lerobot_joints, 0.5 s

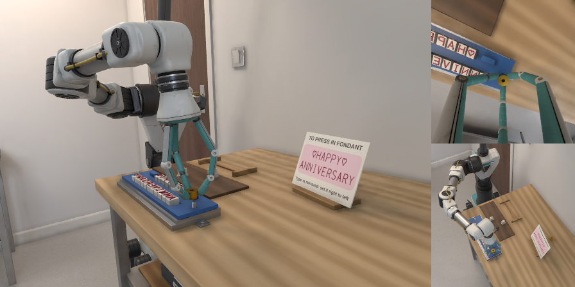R joints 123 35 -103 53 -74 90 -159, 780 -242 62, 6 9 -99, 100 -7 6, 23, tips 0 -18 199, 15 8 199, -16 9 199. Torso joints 144. Camera 1302 -502 268, -84 52 -19, 53 85 -4
{"j1.pos": 123.1, "j2.pos": 35.2, "j3.pos": -102.8, "j4.pos": 53.0, "j5.pos": -74.2, "j6.pos": 90.2, "j7.pos": -158.9, "grip.pos": 13, "thumb_x.pos": 0.0, "thumb_y.pos": -18.0, "thumb_z.pos": 199.0, "index_x.pos": 14.6, "index_y.pos": 8.5, "index_z.pos": 199.2, "middle_x.pos": -16.2, "middle_y.pos": 8.7, "middle_z.pos": 198.9, "t1.pos": 143.8}

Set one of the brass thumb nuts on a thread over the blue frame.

{"j1.pos": 122.7, "j2.pos": 35.0, "j3.pos": -102.8, "j4.pos": 53.0, "j5.pos": -74.3, "j6.pos": 89.9, "j7.pos": -158.7, "grip.pos": 5, "thumb_x.pos": 0.0, "thumb_y.pos": -12.8, "thumb_z.pos": 197.5, "index_x.pos": 7.8, "index_y.pos": 4.5, "index_z.pos": 197.1, "middle_x.pos": -8.4, "middle_y.pos": 3.8, "middle_z.pos": 196.1, "t1.pos": 143.9}
